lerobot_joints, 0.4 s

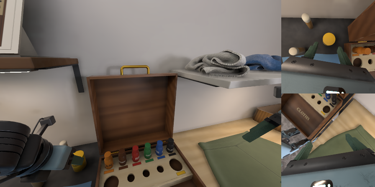R joints 58 87 15 129 122 -96 -13, 350 -335 179, 21 40 -89, 88 -47 -1, 110. L joints 137 54 -90 133 -105 82 -108, 485 190 79, 49 -9 -87, -15 -99 1, 64. Torso joints 305. Base. Head -9 20. Camera 237 -13 397, 93 -14 -34, -15 -99 0
{"right_j1.pos": 58.1, "right_j2.pos": 87.1, "right_j3.pos": 15.0, "right_j4.pos": 128.8, "right_j5.pos": 122.4, "right_j6.pos": -95.6, "right_j7.pos": -13.0, "right_grip.pos": 100, "left_j1.pos": 137.0, "left_j2.pos": 53.8, "left_j3.pos": -90.3, "left_j4.pos": 132.6, "left_j5.pos": -105.1, "left_j6.pos": 81.9, "left_j7.pos": -108.2, "left_grip.pos": 58, "t1.pos": 305.2, "forward.pos": 0.0, "left.pos": 0.0, "turn_left.pos": 0.0, "pan.pos": -8.6, "tilt.pos": 20.0}

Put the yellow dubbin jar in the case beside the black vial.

{"right_j1.pos": 58.1, "right_j2.pos": 87.1, "right_j3.pos": 15.0, "right_j4.pos": 128.8, "right_j5.pos": 122.4, "right_j6.pos": -95.6, "right_j7.pos": -12.9, "right_grip.pos": 100, "left_j1.pos": 133.4, "left_j2.pos": 51.4, "left_j3.pos": -92.2, "left_j4.pos": 127.6, "left_j5.pos": -109.6, "left_j6.pos": 79.3, "left_j7.pos": -110.1, "left_grip.pos": 61, "t1.pos": 305.1, "forward.pos": 0.0, "left.pos": 0.0, "turn_left.pos": 0.0, "pan.pos": -8.6, "tilt.pos": 20.1}
